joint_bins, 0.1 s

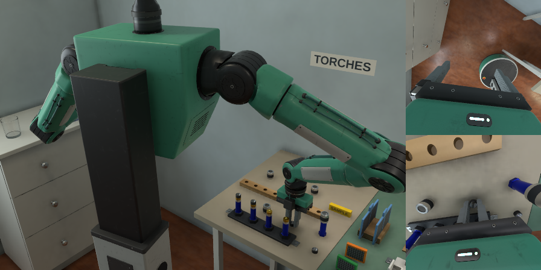R joints 4 65 -56 117 38 -63 68, 296 -352 805, 0 0 -100, -25 -97 0, 18. L joints 2 44 5 110 47 -110 10, 453 478 993, 0 0 -100, 0 -100 0, 110. Torso joints 817. Base. Camera -763 -580 1661, 79 42 -44, 45 -89 -4

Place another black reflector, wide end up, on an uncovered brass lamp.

128 134 131 140 130 122 133 35 128 128 128 128 128 128 128 255 128 128 128 128
